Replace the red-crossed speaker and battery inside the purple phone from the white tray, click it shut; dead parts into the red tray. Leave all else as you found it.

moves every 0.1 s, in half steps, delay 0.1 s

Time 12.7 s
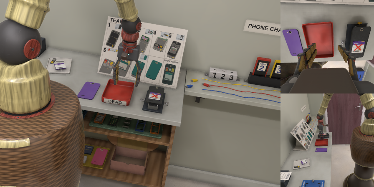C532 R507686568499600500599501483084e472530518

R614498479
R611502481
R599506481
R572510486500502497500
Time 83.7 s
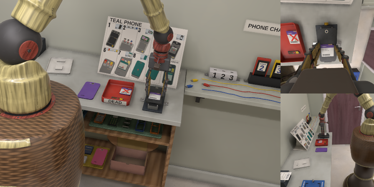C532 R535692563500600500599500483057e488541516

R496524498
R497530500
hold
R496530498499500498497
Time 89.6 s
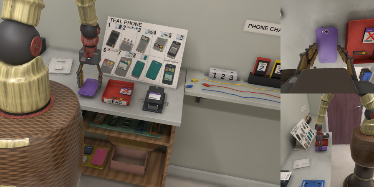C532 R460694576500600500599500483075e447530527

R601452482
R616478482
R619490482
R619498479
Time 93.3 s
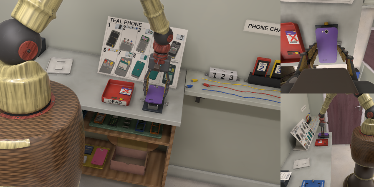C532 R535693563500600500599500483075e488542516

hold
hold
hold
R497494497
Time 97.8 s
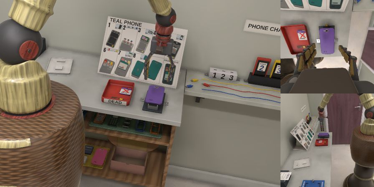C532 R535673563500600500599500483088e482529510

hold
R496496498
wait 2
R497496497
hold
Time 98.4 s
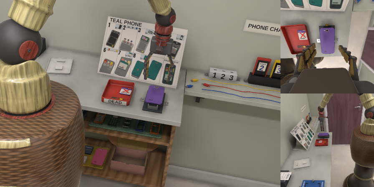C532 R535673563500600500599500483088e482529510

hold
hold
hold
hold
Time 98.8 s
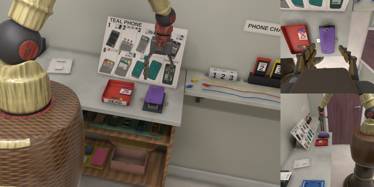C532 R535673563500600500599500483088e482529510

hold
hold
hold
hold
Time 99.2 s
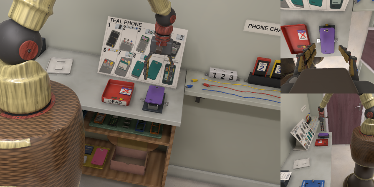C532 R535673563500600500599500483088e482529510

done
